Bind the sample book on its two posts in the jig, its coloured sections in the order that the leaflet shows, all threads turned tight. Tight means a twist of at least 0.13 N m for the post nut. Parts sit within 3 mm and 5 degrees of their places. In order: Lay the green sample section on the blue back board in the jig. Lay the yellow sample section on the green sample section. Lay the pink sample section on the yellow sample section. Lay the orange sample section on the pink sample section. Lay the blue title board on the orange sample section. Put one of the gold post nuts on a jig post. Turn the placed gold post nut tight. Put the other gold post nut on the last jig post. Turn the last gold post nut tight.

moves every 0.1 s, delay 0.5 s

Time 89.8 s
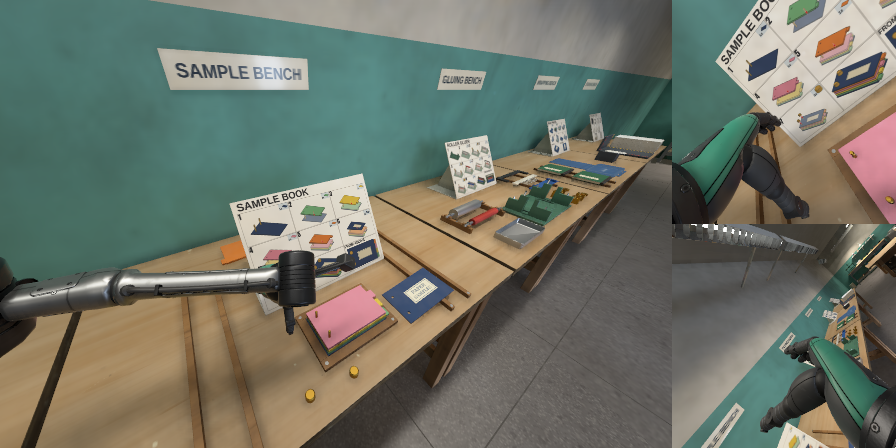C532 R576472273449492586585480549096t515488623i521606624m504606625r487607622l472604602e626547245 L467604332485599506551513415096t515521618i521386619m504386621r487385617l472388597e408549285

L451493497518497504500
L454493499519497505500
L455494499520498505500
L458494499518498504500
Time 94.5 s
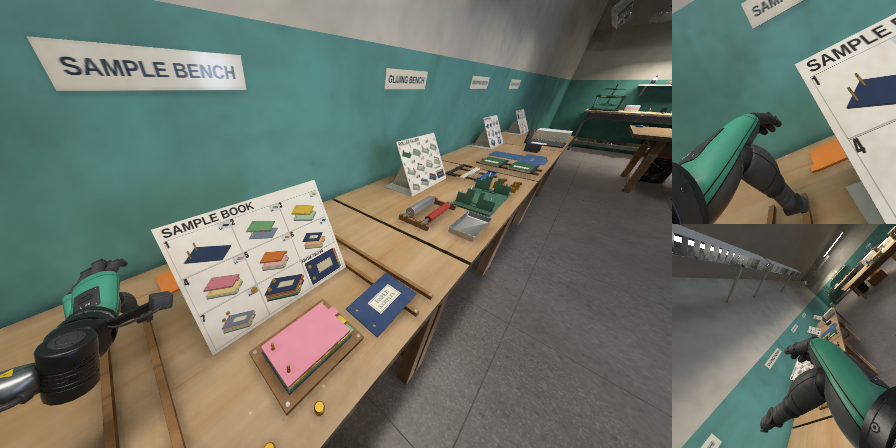C532 R576472273449492586585480549096t515488623i521606624m504606625r487607622l472604602e626547246 L394596335477576561558561446096t515517620i521387620m504388621r487386617l472389598e371546229

L470510535492501486500
L490513542492502485500e508499544
L511514544493503487500e512499550
L526513542495504489500e515499548
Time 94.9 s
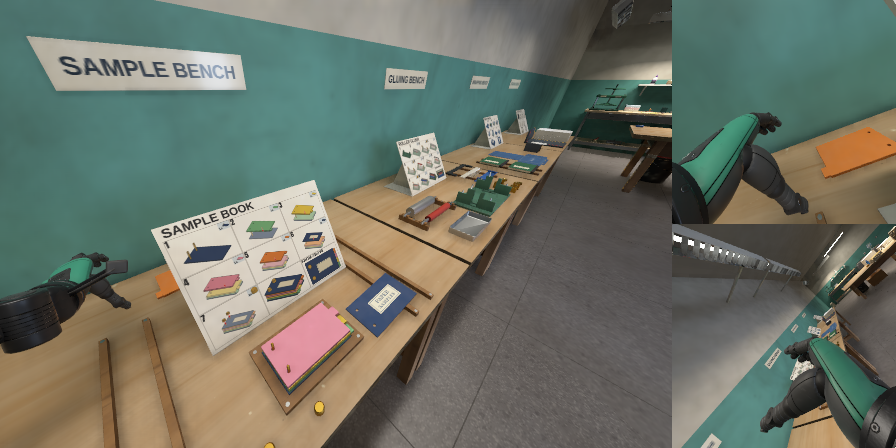C532 R576472273449492586585480549096t515488623i521606624m504606625r487607622l472604602e626547245 L374600345490585551567544441096t515518620i521387620m504387622r487386617l472389598e371545226

L534516539496505489500e517504543
L534516538496504490500e521507544
L530519533497503492500e521509538
L526518527498503494500
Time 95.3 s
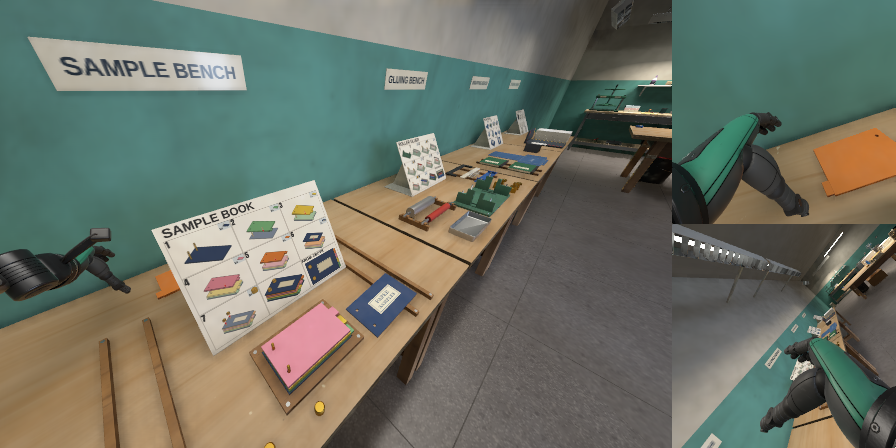C532 R576472273449492586585480549096t515488623i521606624m504606625r487607622l472604602e626547246 L365606360510591540573521435096t515519619i521387620m504386622r487386617l472389598e373545239

L518520518
L513516513499501498500
L508513508
L505509505
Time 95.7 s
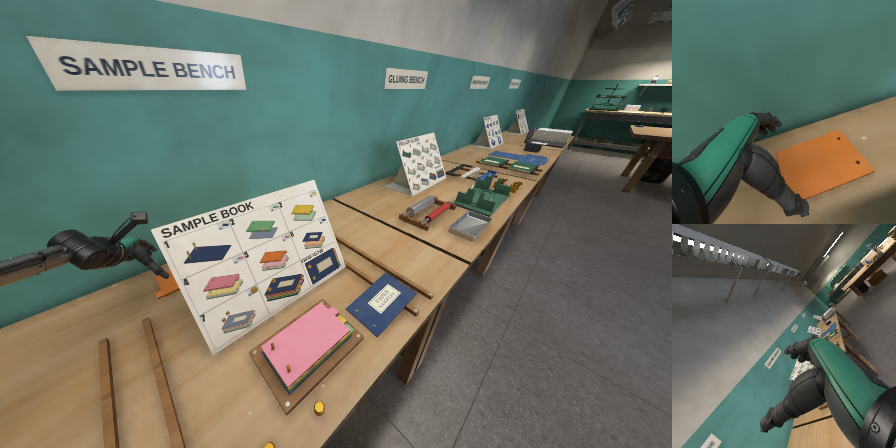C532 R576472273449492586585480549096t515488623i521606624m504606625r487607622l472604602e626547245 L379612375526591533571505430096t515519619i521387620m504386622r487386617l472389598e380546258

L502506502
hold
hold
L501500500
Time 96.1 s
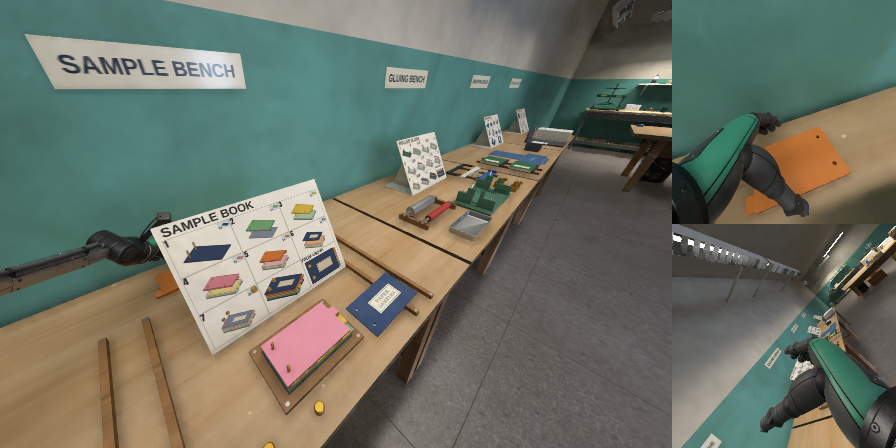C532 R576471273449492586585480549096t515488623i521606624m504606625r487607622l472604602e626546245 L386619382532590530569500428096t515519619i521387620m504386622r487386617l472389598e387550268

hold
hold
Lr499497500
Lr498489495
Lr498489495
